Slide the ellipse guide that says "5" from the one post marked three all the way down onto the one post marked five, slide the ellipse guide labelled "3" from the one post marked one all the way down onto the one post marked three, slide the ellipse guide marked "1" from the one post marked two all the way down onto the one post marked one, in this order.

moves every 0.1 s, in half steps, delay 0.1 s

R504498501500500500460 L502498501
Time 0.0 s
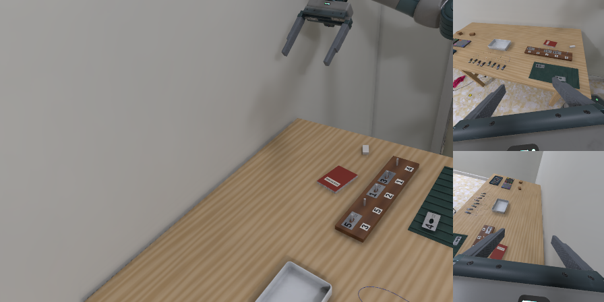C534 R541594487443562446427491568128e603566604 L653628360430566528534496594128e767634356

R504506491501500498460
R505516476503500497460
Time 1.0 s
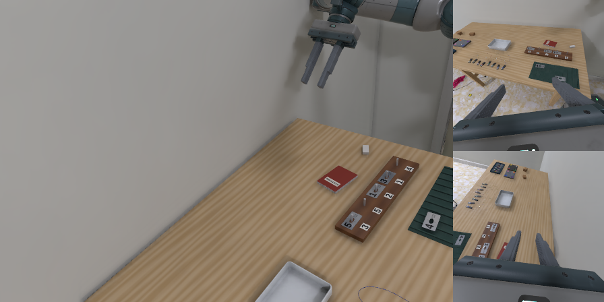C534 R543609468449572453427493568040e578583581 L653628360430566528534496594128e767634356

R507552438508502490500e423658365
R510556429509502488500
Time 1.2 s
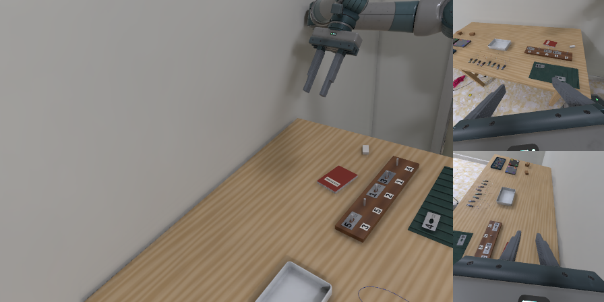C534 R543614463452575454427494568040e571598571 L653628360430566528534496594128e767634356

R515562418511500487500
R515570405514502486500
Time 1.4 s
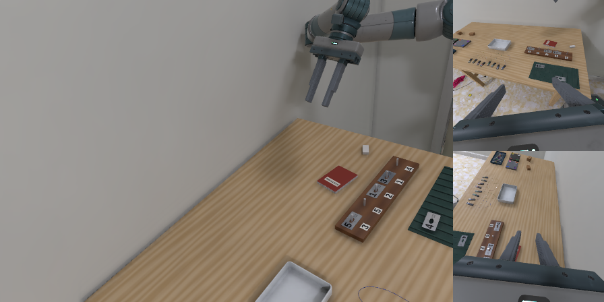C534 R544619456455578457427495568040e567608559 L653628360430566528534496594128e767634356

R515578399514502486500
R515580394514502486500e482550369
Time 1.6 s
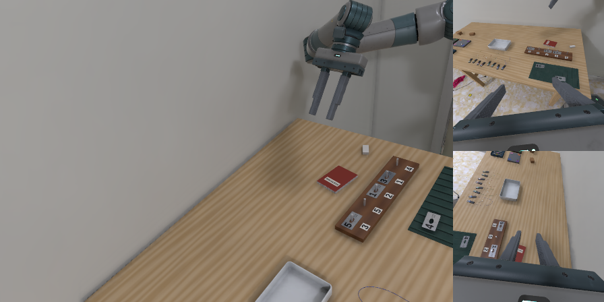C534 R545626447458582461427496568040e564615545 L653628360430566528534496594128e767634356

R514580396513502483500e490538381
R514578398513502483500e497532381
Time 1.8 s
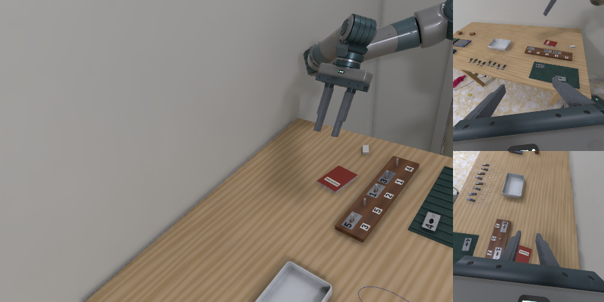C534 R546634437462585464427496568040e563618534 L653628360430566528534496594128e767634356

R514580398513502483500e501526387
R514582396512502485500e504516388
